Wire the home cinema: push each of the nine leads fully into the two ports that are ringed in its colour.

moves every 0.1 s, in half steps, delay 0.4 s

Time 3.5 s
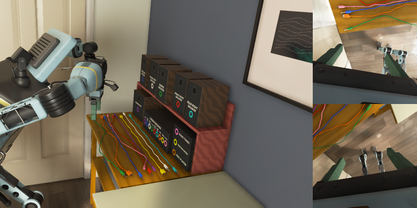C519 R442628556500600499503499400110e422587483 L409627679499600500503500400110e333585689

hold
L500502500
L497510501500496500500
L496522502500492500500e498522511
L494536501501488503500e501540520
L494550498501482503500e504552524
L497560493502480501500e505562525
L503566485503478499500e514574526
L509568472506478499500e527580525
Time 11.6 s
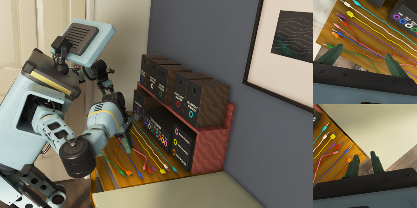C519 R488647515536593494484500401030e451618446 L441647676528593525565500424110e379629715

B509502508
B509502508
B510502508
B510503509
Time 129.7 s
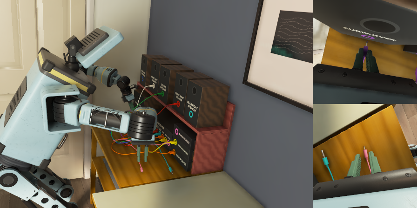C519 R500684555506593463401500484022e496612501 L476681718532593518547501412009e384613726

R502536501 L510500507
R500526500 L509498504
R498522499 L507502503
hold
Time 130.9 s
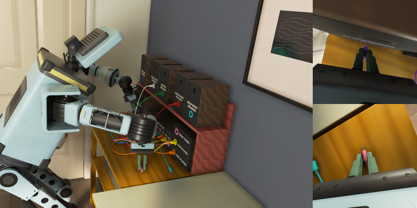C519 R500695555506593463401500485010e496616503 L479681720532593518547501412009e387612725

L513500506
L522498510501500498500
L524498510502500496500
L526496511502500494500
L528494512503500493500
L532494516504500491500
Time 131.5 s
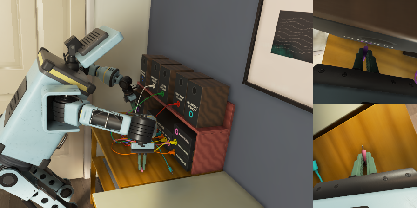C519 R500695555506593463401500484009e496616503 L479681721532593517547501412009e388612725

L532494516
hold
hold
R506482502500498500500 L513496506502500494500
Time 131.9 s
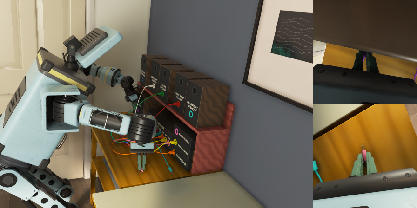C519 R499695555506593463401500484009e496616503 L481681721531594517547501412009e390613724

R507458505500492500500 L500498500501500498511
R510448511500480500500 L498498499500500500500
R512448514500470500500 L498496499
R514456517500466500500 L493484497
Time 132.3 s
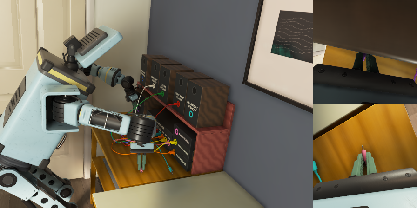C519 R499695555506593463401500484009e496616502 L481681722531594517546501411009e390613724

R514466517500464500500 L482468497501496498500
R514472517500462500500 L469464506501486498500
R515476520500464500500 L459470519501476498500e464482508
R517478521500464500500 L459482528500470500500
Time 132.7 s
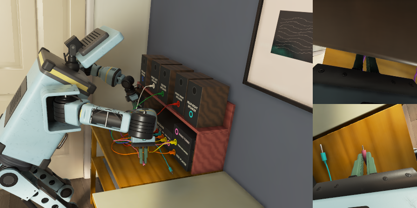C519 R502685557511593464404500471009e496611502 L481681722530594517546502411009e390613724

R517480521500464500500 L461492531500468500500
R519480521500464500500e500482504 L463498530500468500500
R518480523500464500500e499478506 L462500527500468500500
R518480525501464498500 L462500523500468500500
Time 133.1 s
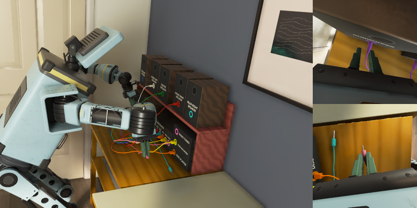C519 R505678561521593469418499443009e496607503 L474674724529593522557501418020e382609726

R518482525501464498500 L463500515500468500500
R516486522500464500500 L459508500499468502500
R520482524500462500500 L459504489500468500500
R518484523500464500500 L458506482500470500500
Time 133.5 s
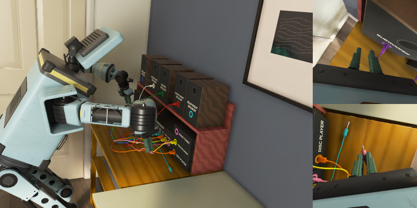C519 R509674565527593475434499425009e496604504 L466673730523593527574501432020e378609727

R518482525500464500500 L459508480500470500500
R519482526500464500500 L459508480500468500500
R518482525500464500500 L458506477500468500500
R518482525500462500500 L458506477500468500500
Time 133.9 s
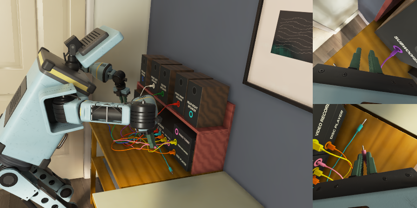C519 R513670571533593484458499409009e496602504 L458674730516593532588501452020e374609727

R518482525501462498500 L458508477500468500503
R516482522501464498500 L457508479502468501500
R516480524500464500500 L457506479502468501500
R518480525500464500500e497486501 L458506477500468500500
